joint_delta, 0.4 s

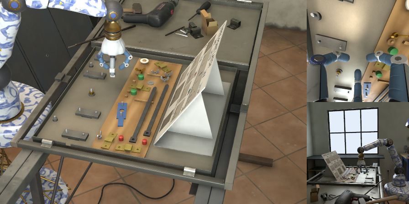R joints -5 15 17 94 -5 73 40, 469 146 950, -2 -1 -100, 96 -27 -1, 44, tips 0 -30 132, 26 15 133, -26 15 133. Torso joints 393. Base. Camera 1014 -1362 2024, -20 77 -61, 97 26 1

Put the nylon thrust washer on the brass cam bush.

R384663506267457570636501t500500500i500500500m500500500
